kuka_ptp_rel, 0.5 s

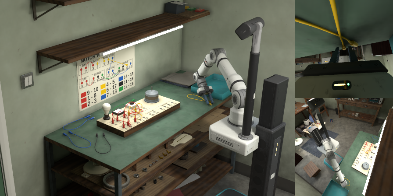R joints 27 61 78 -5 91 -5, 474 -230 19, -72 26 -65, -34 -94 0, 29. Torso joints 522. Base. Camera -1267 2177 1337, 65 -65 -40, -71 -71 1

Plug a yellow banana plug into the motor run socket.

PTP_REL {A1 -0.01, A2 0.46, A3 -0.34, A4 0.00, A5 -0.04, A6 0.00}
GRIP(0.0)
